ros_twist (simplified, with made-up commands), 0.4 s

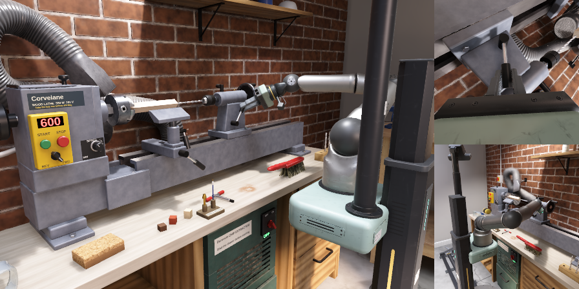R 542 -103 297, 72 53 -44, -22 79 58, 19. Base. Camera -320 955 451, 68 -70 -23, -72 -69 -1

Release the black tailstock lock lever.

twist: {linear: {x: 0.000, y: 0.001, z: 0.000}, angular: {x: 0.00, y: -0.01, z: 0.01}}
gripper: {position: 0.036}
cmd_vel: {linear: {x: 0.000, y: 0.000}, angular: {z: 0.000}}
